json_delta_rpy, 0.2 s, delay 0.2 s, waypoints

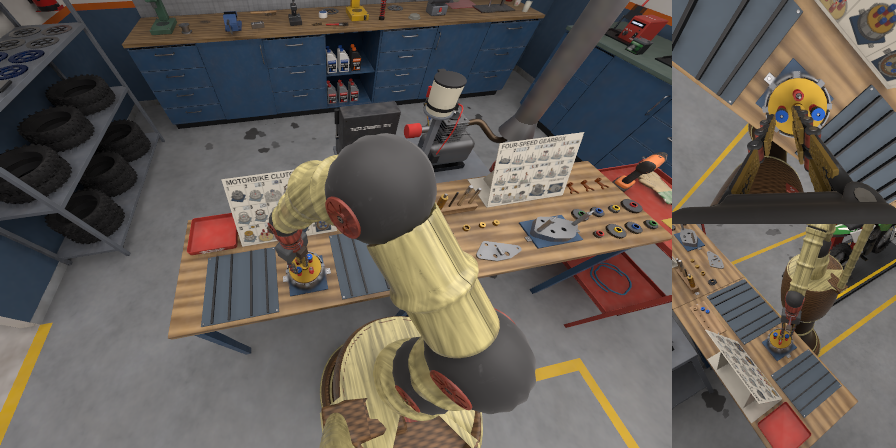R 422 238 134, 0 0 -100, 69 -72 0, 27. Base. Camera 47 182 925, 55 -11 -83, -20 -98 0

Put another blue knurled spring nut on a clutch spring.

{"arm": {"position": {"x": 42.1, "y": -81.7, "z": 13.3}, "rotation": {"roll": 0.2, "pitch": 0.1, "yaw": 15.0}, "grip": 0.25}}
